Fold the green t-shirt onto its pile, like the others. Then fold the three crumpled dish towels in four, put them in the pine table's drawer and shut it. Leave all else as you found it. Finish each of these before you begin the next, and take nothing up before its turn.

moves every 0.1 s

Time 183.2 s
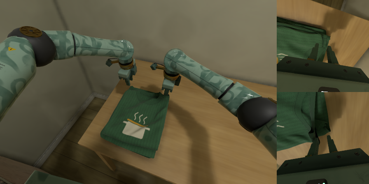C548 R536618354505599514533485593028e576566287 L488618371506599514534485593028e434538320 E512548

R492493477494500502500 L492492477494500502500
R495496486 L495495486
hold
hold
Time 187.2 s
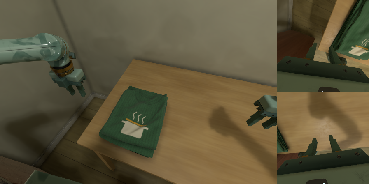C548 R606601299500600500598500479040e634548233 L435602336501600500598499479041e379533291 E512548

B498485498
B497481498
B497477498
B497474498
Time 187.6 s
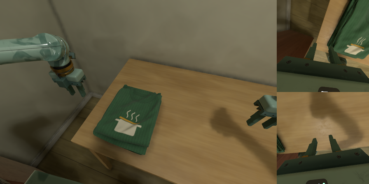C548 R606601299500600500598500479040e633548233 L435602336501600500598499479041e378533291 E512548

B497471497
B496468497
B496464497
B495461496
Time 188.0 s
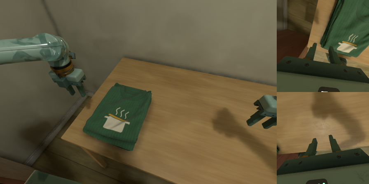C548 R606601299500600500598500479040e633548233 L435602336501600500598499479041e378533291 E512548

B495459496
B495457496
B494454496
B494452495
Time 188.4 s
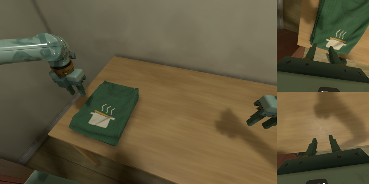C548 R606601299500600500598500479040e632548233 L435602336501600500598499479041e377533291 E512548

B494450495
B493448495
B493446495
L500499499 B493444495
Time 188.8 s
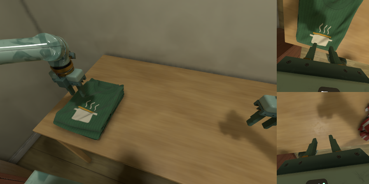C548 R606601299500600500598500479040e632548233 L435602336500600500598500479041e376533291 E512548

B493443495
B493442494
B493442494
B493441495
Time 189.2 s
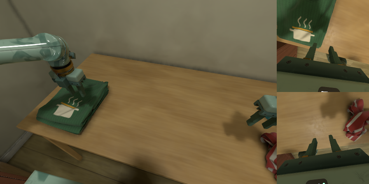C548 R605601299500600500598500479040e631548233 L435602336500600500598500479041e376533291 E512548

B492440495
B492440494
B493441494
B493441494
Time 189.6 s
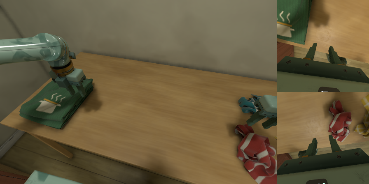C548 R605601299500600500598500479040e631548234 L435602336500600500598500479041e376533291 E512548

B492441495
B493442495
B493443494
B493444494
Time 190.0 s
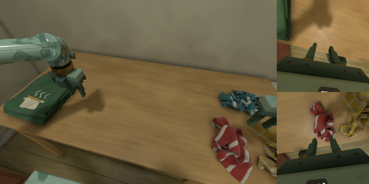C548 R605601299500600500598500479040e634548232 L435602336500600500598500479041e379533291 E512548

B493445495
B493446495
B494448495
B494451496
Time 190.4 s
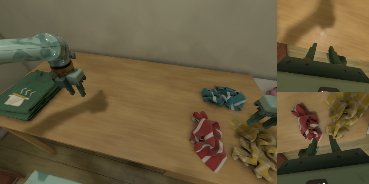C548 R605601299500600500598500479040e632548233 L435602336500600500598500479041e376533291 E512548

B494453496
B494455496
B495457496
B495460496
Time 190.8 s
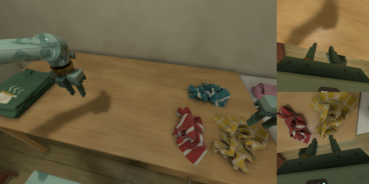C548 R605601299500600500598500479040e632548233 L435602336500600500598500479041e377533291 E512548

B495463496
B496466497
B496469497
B497472497
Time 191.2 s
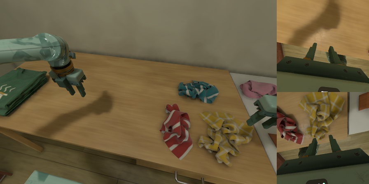C548 R605602299500600500598500479040e633548233 L435602336500600500598500479041e378533291 E512548

B497475498
B497479498
B498483498
B499486499
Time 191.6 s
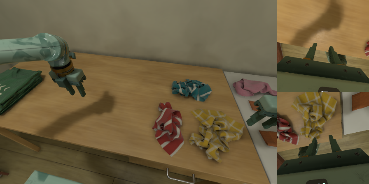C548 R605601299500600500598500479040e634548233 L435602336500600500598500479041e378533291 E512548

B499489499
B499493499
B499496500
hold
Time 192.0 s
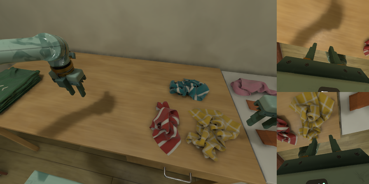C548 R605601299500600500598500479040e634548232 L435602336500600500598500479041e379533291 E512548

hold
hold
hold
hold
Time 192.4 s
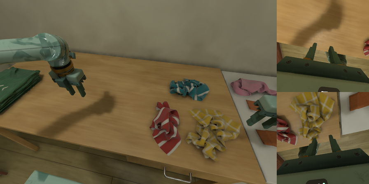C548 R605601299500600500598500479040e634548232 L435602336500600500598500479041e379533290 E512548

E496501
E477504
E448509
E422513
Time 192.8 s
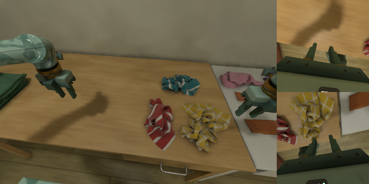C549 R596601311500600500600500491040e633547249 L422601328500600500600500491041e373533276 E505549

E413515
E429512
hold
hold
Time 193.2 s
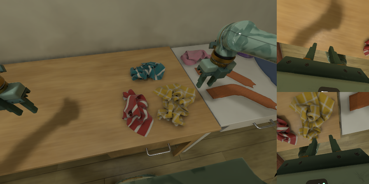C552 R570600336500600500598500519040e622546286 L398600303500600500598500519041e365532239 E489552

hold
hold
hold
hold
